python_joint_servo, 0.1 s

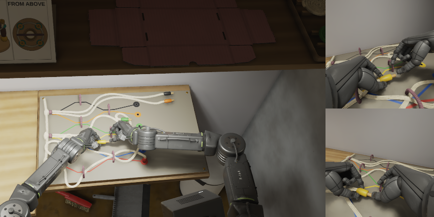R joints 80 21 -93 91 39 -49 111, 600 70 51, 9 59 -80, 99 -15 0, 13, tips 13 22 105, 12 58 106, 6 37 62, -8 34 55, -18 33 50. L joints 78 50 -91 95 75 -31 56, 593 123 35, -5 -57 -82, -100 9 0, 5, tips 13 -26 105, 13 -50 106, 5 -37 56, -8 -35 49, -18 -34 45. Torso joints 688. Base. Camera -134 275 1385, 50 -27 -82, -28 -95 14
right.servo_j([1.399, 0.368, -1.628, 1.592, 0.673, -0.863, 1.932])
right.gripper.move(0.013)
right.move_thumb(0.013, 0.022, 0.105)
right.move_index(0.012, 0.058, 0.106)
right.move_middle(0.006, 0.037, 0.062)
right.move_ring(-0.008, 0.034, 0.055)
right.move_little(-0.018, 0.033, 0.050)
left.servo_j([1.355, 0.876, -1.594, 1.663, 1.317, -0.539, 0.982])
left.gripper.move(0.005)
left.move_thumb(0.013, -0.026, 0.105)
left.move_index(0.013, -0.050, 0.106)
left.move_middle(0.005, -0.037, 0.056)
left.move_ring(-0.008, -0.035, 0.049)
left.move_little(-0.018, -0.034, 0.045)
torso.move(0.688)
base.move(0.000, 0.000, 0.000)

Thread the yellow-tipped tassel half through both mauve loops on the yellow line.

right.servo_j([1.428, 0.395, -1.662, 1.476, 0.794, -0.751, 1.786])
right.move_index(0.012, 0.057, 0.106)
left.servo_j([1.374, 0.816, -1.620, 1.562, 1.382, -0.524, 0.908])
left.gripper.move(0.000)
left.move_thumb(0.014, -0.034, 0.103)
left.move_index(0.014, -0.042, 0.104)
left.move_little(-0.018, -0.035, 0.045)
torso.move(0.689)
